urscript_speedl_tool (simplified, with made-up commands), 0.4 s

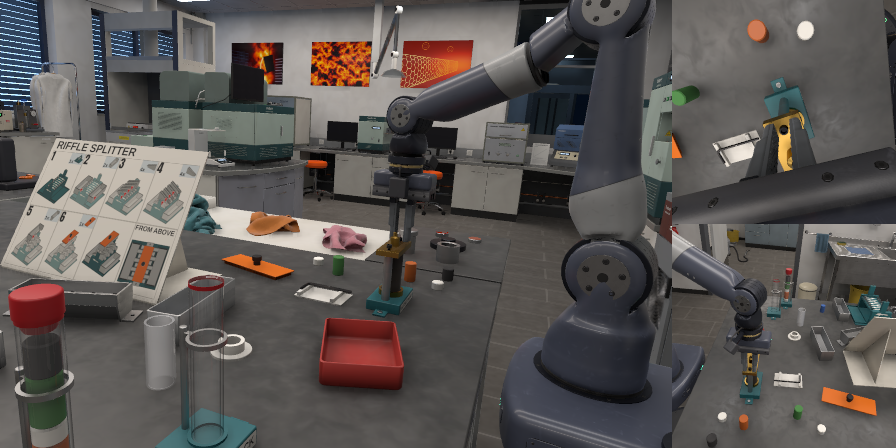R 136 212 881, 0 100 0, 90 0 -43, 16. Base. Camera 341, 1 22 98, 100 -5 0

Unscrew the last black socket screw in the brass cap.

speedl(in_tool([-0.001, 0.000, 0.000, 0.00, 0.00, 2.15]), a=5)
rq_move(218)
set_base([0.000, 0.000, 0.000])
